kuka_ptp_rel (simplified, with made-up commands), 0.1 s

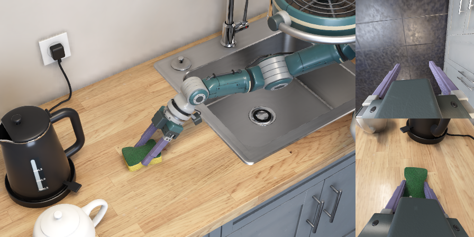R joints 49 31 -15 49 31 -55 0, 559 -397 933, 65 -12 -75, -18 -98 0, 47. L joints 60 46 -60 75 68 -92 22, 397 295 906, 0 0 -100, 0 -100 0, 80. Torso joints 597. Camera 986 491 2061, -36 -60 -71, -84 54 -2

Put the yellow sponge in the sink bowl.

R: PTP_REL {A1 -2.09, A2 1.25, A3 0.62, A4 3.44, A5 0.44, A6 -1.31, A7 0.73}
R: GRIP(46.0)
L: PTP_REL {A1 -0.08, A2 0.08, A3 0.00, A4 0.15, A5 0.02, A6 0.01, A7 0.08}
